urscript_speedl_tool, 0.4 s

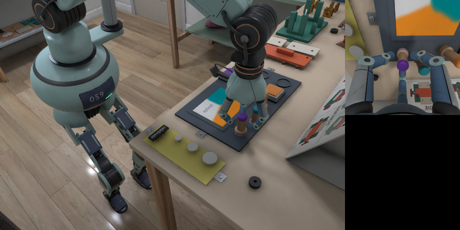R 137 493 486, 0 100 1, 96 -1 29, 40, tips 0 -28 146, 24 14 146, -24 14 146. Base. Camera 541, -6 69 73, 100 9 0

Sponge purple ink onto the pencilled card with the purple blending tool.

speedl(in_tool([-0.001, 0.000, 0.002, 0.00, 0.00, 0.00]), a=5)
rq_move(214)
set_thumb([0.000, 0.027, 0.000])
set_index([-0.027, -0.016, 0.000])
set_middle([0.027, -0.016, 0.000])
set_base([0.000, 0.000, 0.000])
